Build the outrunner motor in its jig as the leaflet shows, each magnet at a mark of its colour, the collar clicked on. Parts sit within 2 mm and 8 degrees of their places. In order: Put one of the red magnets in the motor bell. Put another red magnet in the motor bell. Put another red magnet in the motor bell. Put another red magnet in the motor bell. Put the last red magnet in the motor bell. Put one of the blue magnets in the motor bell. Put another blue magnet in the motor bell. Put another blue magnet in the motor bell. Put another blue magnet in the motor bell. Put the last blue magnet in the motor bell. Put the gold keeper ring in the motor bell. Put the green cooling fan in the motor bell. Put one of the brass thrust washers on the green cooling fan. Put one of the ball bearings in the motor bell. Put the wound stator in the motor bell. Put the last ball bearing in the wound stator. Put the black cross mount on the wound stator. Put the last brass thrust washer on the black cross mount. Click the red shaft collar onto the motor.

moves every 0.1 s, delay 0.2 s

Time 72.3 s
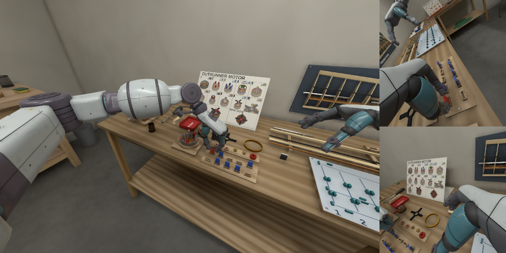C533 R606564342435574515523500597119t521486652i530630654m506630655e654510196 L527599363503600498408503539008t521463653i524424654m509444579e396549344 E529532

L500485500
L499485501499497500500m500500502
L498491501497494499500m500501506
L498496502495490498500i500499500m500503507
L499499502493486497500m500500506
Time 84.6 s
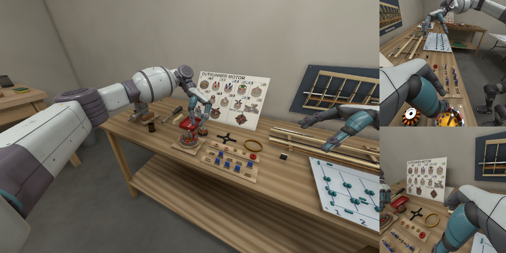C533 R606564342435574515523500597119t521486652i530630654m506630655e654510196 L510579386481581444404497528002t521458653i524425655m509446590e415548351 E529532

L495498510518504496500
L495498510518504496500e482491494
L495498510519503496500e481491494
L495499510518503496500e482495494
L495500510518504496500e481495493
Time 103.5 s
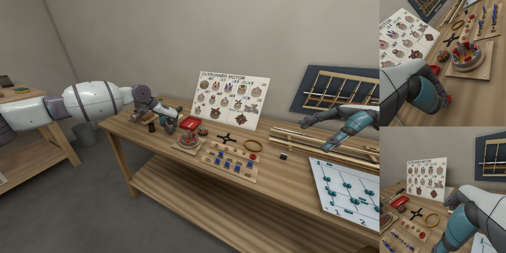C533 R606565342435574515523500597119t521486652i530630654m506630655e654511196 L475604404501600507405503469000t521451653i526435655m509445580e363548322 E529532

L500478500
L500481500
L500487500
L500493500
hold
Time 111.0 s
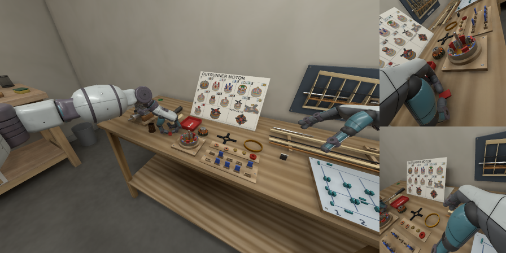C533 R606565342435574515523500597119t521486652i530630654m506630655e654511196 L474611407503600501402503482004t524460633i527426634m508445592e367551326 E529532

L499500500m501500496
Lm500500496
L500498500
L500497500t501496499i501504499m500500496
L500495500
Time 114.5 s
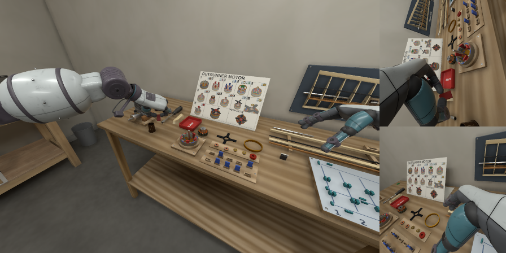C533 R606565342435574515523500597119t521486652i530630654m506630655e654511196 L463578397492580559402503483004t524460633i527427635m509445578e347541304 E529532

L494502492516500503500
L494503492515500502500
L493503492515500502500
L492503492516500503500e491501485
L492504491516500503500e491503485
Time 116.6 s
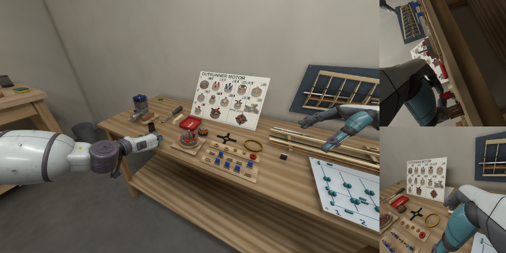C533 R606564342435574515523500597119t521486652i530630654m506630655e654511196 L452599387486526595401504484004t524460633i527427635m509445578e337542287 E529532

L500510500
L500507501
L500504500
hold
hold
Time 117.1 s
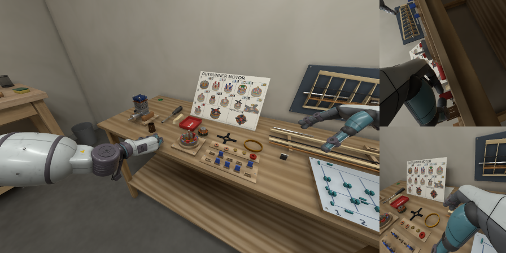C533 R606565342435574515523500597119t521486652i530630654m506630655e654511196 L453603386486526595401504484004t524460633i527427635m509445578e338543288 E529532

hold
Lt500496499i501503499
Lt500499500i500501500
Lt500501500i500499500
hold
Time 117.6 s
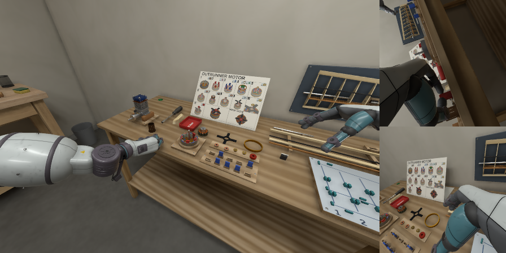C533 R606564342435574515523500597119t521486652i530630654m506630655e654511196 L453603386486527595401504484004t524460633i527427635m509445578e338543288 E529532

Lt500502500i500498500
Lt500503500i499495500m500501504
Lt500506500i499492500m500500507
Lt500505500m500499509
Lt500502500m500500508
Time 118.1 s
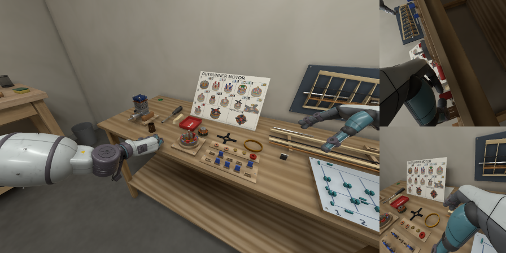C533 R606564342435574515523500597119t521486652i530630654m506630655e654511196 L453603386486527595401504484006t524462634i527425635m509445579e338543288 E529532

Lm500500507
Lm500501505
hold
hold
L501494496m500500501
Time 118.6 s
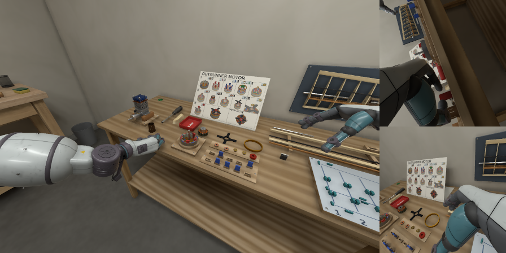C533 R606564342435574515523500597119t521486652i530630654m506630655e654511196 L453603386486527595401504484013t524465633i526418635m509445591e338543288 E529532

L501487492
L501479492
L500473496500499500500
L499476500498498499500
L498484502495497497500e497501494
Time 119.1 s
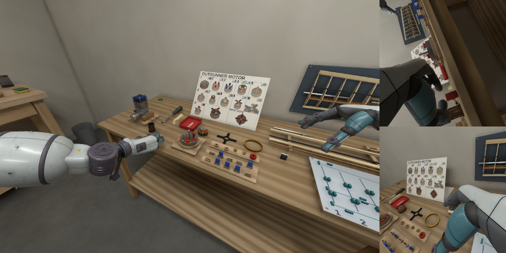C533 R606564342435574515523500597119t521486652i530630654m506630655e654511196 L453598384486527595401504484013t524465633i526418635m509446593e337542286 E529532

L498490503490495495500
L499491503487493493500
L500492502486493492500
L500493502485493491500
L499494503485492491500
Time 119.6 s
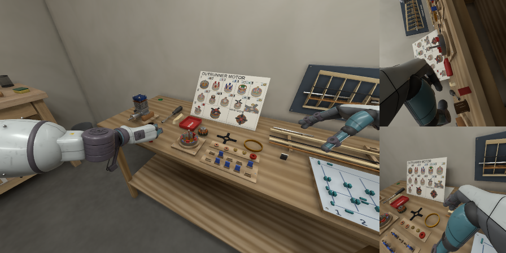C533 R606564342435574515523500597119t521486652i530630654m506630655e654511196 L452590384481540589403508475013t524465633i526418635m509446593e336541284 E529532

L499495503485492492500
L499495503485492492500
L499495503485492492500
L498495504486492492500
L498495504486492492500
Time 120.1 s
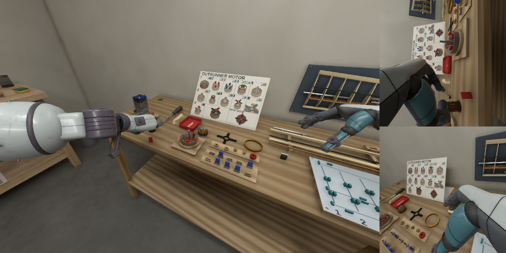C533 R606564342435574515523500597119t521486652i530630654m506630655e654511196 L451588385478566571410514459013t524465633i526418635m509446593e337540286 E529532

L498495504485492492500
L498496503485492492500
L498495504486492492500
L498495504486493492500
L497496504485493492500
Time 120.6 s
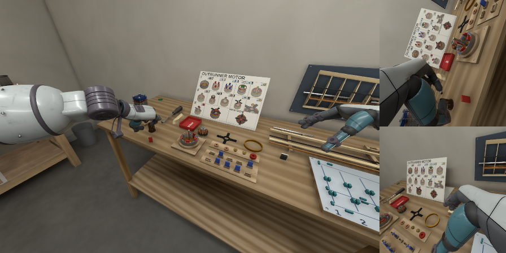C533 R606564342435574515523500597119t521486652i530630654m506630655e654511196 L450586385481586547419513442013t524465633i526418635m509446593e339540290 E529532

L497496504485492492500
L497496504485492492500
L497496504485492492500
L496496505486492492500
L496496505487493492500
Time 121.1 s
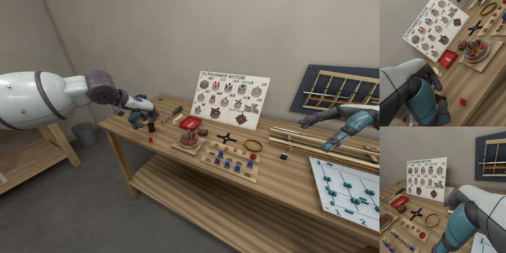C533 R606564342435574515523500597119t521486652i530630654m506630655e654511196 L449584386490598519430507429013t524465633i526418635m509446593e341540294 E529532

L497498503492496495500
hold
hold
hold
Lt500501501i499498502
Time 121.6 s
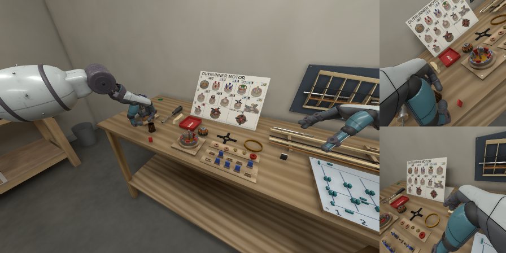C533 R606564342435574515523500597119t521486652i530630654m506630655e654511196 L448583387500600500437500422013t524465633i526418635m509446593e342540296 E529532

L500500500t501509510i498489512
Lt500525519i496471519
Lt502539518i497460515
Lt500537509i498467505
Lt497524500i500483498
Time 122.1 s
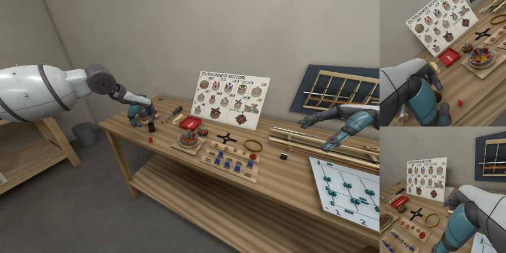C533 R606564342435574515523500597119t521486652i530630654m506630655e654511196 L448583387500600501437500422029t525475644i523405648m509446593e342540296 E529532

L500500500499500500500t496511497i500494498
hold
hold
hold
Lt500501500
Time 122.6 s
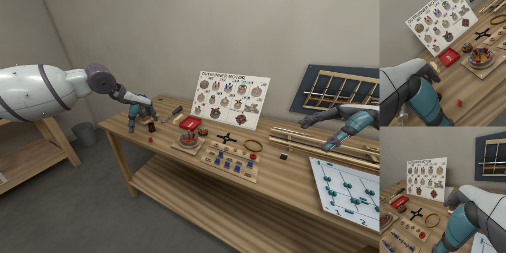C533 R606564342435574515523500597119t521486652i530630654m506630655e654511196 L448583387500600500437500422082t522513652i521374654m509446593e342540296 E529532

hold
L500496500t500489502i500504501
L500488500t500485502i500507501
L500486500500497498500t500483501i500510500
L500490499499494495500t500487500i500508499
L499496499498490492500t500489500
L499499499498487490500t500489500i500505499
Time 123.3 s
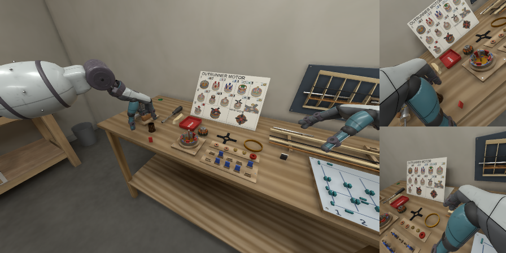C533 R606564342435574515523500597119t521486652i530630654m506630655e654511196 L448579387501600500439500421065t522500653i521383656m509446593e342540296 E529532

L498500499498486489500t500489500i500507500
L498500499498485488500t500489500i500509500e492502486
L498501499498485488500t500490500i500510500
L498501499498486488500t500491500i500511500
L498501499497485488500t500492500i500511500
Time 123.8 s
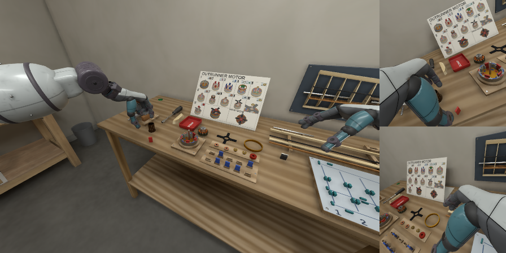C533 R606564342435574515523500597119t521486652i530630654m506630655e654511196 L449578386520598498460506409043t522483653i522394655m509446593e339539290 E529532

L498500498497485488500t500492500i501511500
L499500498498485488500t500492500i501511500
L498501499498485488500t499491500i501511500e494504488
L499502498498486489500t500491500i501511500
L499501499498486488500t500491500i501511500
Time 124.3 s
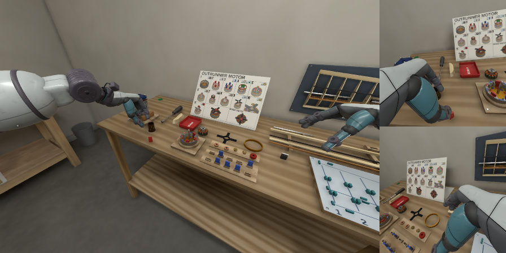C533 R606564342435574515523500597119t521486652i530630654m506630655e654511196 L449577386542591502489508401022t522471653i522411655m509446593e335539283 E529532

L499503497497485488500t500498499i500504499m500500499
L499502498497485488500t500501500i500501500m499500500
L500502498498487490500t500499500i500502500m499500500
L500504498498489491500t500501500i500501500m500500501
L500510498498492494500t501495499i501505499m501500498
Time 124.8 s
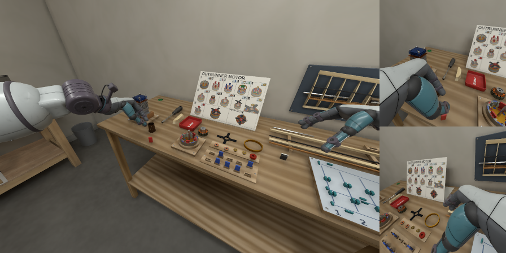C533 R606564342435574515523500597119t521486652i530630654m506630655e654511196 L449578385559580512517502402008t521462653i524423654m508446592e333541277 E529532

L500519499t500498500i500501500m501500500
L500525500t500499500
L500527500t500497499i500503499m500500499
L500526499t500499500i500500501m500500501
L500523499t500499500i500502500m499500500
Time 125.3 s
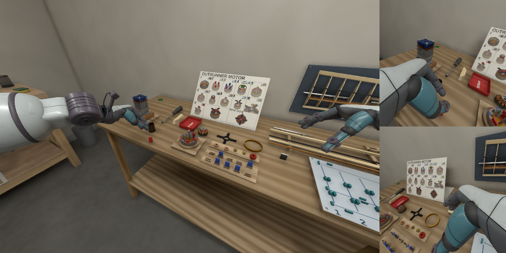C533 R606564342435574515523500597119t521486652i530630654m506630655e654511196 L449586385564575518529498404004t522460653i524425655m509446592e333541276 E529532

L500516500t500496499i501504499m500500498
L500507500t500500501i500499500m500500501
Lm500500501
Lt499502501
hold
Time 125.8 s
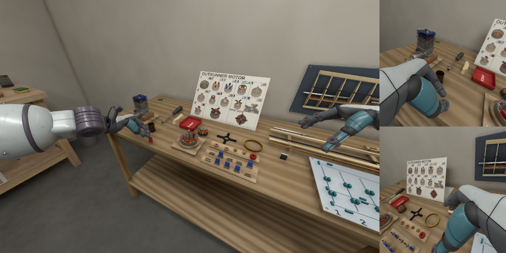C533 R606564342435574515523500597119t521486652i530630654m506630655e654511196 L449596385564575518529498404000t522456652i525429654m509446591e333541277 E529532

hold
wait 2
L499507501e499504500
L499515501
L500516501
L500515500
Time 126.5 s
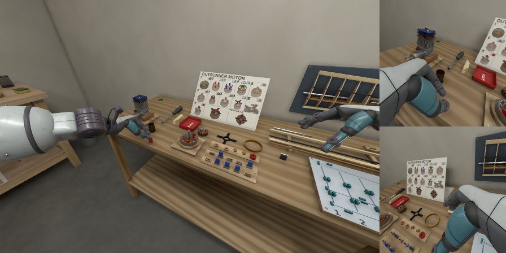C533 R606565342435574515523500597119t521486652i530630654m506630655e654512196 L449598385564575518529498404002t521458653i524425655m508446593e333542277 E529532

L500508500
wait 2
Lt500498500i500502500
Lt500495500i500505500
Lt500495500
Lt500495500i501506500
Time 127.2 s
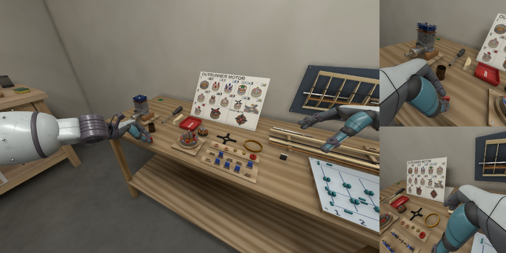C533 R606565342435574515523500597119t521486652i530630654m506630655e654512196 L449603385564575518529498404002t521458653i524426655m508446593e334542278 E529532

Lt500496500i501506500
Lt500499500i500504500
Lt501495498i501505497m500500499
L501501500t501490497i502509496m500501496
L501499500t501486495i502512495
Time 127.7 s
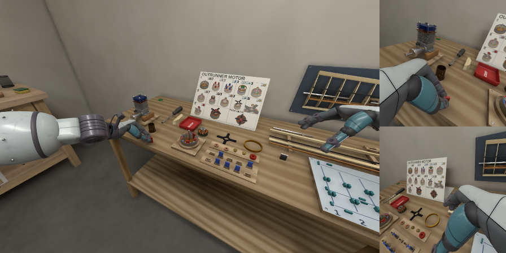C533 R606565342435574515523500597119t521486652i530630654m506630655e654512196 L449603385564575518529498404000t521454654i524431656m508446593e334542278 E529532

L500490500t501488496m500500496
L500480500500499500500t502488496m500500496
L500468499500497500500i502513495m500500496
L503459499501495500500m500500496
L513455500500492500500
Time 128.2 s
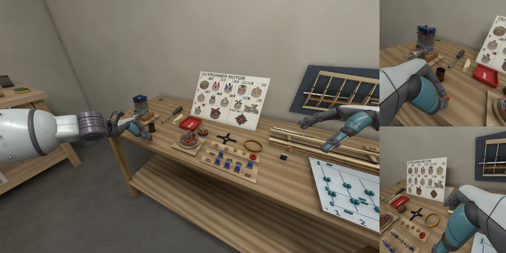C533 R606565342435574515523500597119t521486652i530630654m506630655e654512196 L449599385564575518529498404000t521452653i525432655m508446588e333542278 E529532

L527459501500491500500m500500496
L541473503500490500500
L552488503500489500500m500500496
L557497503500489501500
L558500502500489501500m500499498
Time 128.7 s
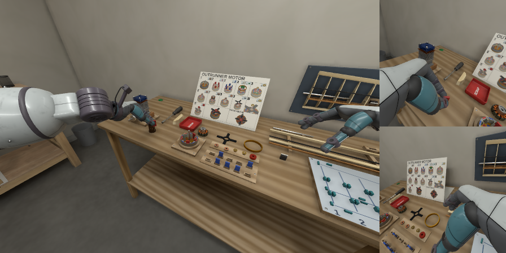C533 R606565343435574515523500597119t521486652i530630654m506630655e654512196 L459578386561574527543498410000t521452653i525432655m508446582e338541288 E529532

L556503502500490500500e551501564
L552507502500492500500e553500556
L539516502500495501500e541503540
L524526501e526507523
L509527500e511507509
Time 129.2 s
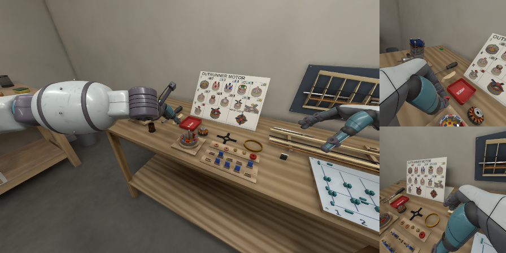C533 R606565342435574515523500597119t521486652i530630654m506630655e654511196 L488578387555574538559498419000t521452653i525432655m508445579e362542321 E529532

L502520499501500499500
L499511499
L500503500500500500500
hold
hold
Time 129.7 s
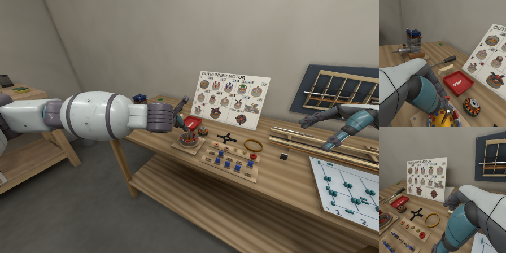C533 R606564342435574515523500597119t521486652i530630654m506630655e654511196 L494588387554574540560498420000t521452653i525432655m508445579e369544327 E529532

L500502500497500499500
L500504500495500498500
L500506500
L500506500
L500506500
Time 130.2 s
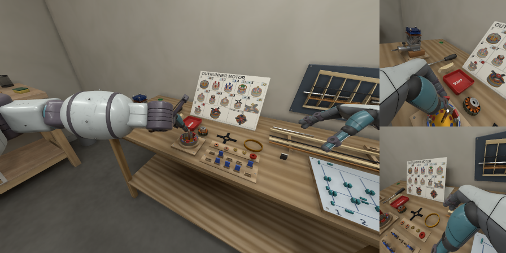C533 R606564342435574515523500597119t521486652i530630654m506630655e654511196 L494589387555575537560494421000t521452653i525432655m508445579e369544327 E529532

L500504500
L499503501
L499502502
L499503501
L500505500
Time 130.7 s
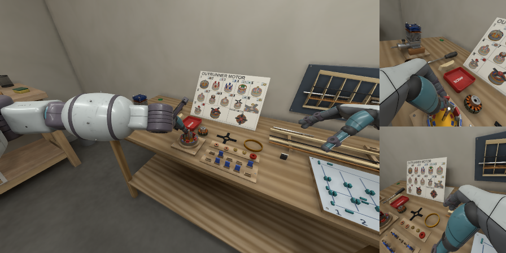C533 R606564342435574515523500597119t521486652i530630654m506630655e654511196 L494592388555575536560494421000t521452653i525432655m508445579e368545327 E529532

L500507500
L501508500
L501507500
L501506499
hold
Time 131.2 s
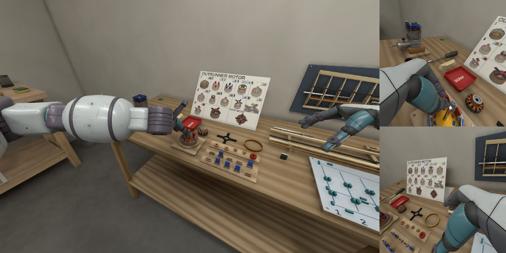C533 R606564342435574515523500597119t521486652i530630654m506630655e654511196 L494594388555575536560494421000t521452653i525433655m508445579e368546327 E529532

L501502500
L501501501
hold
L501500501
L501494501
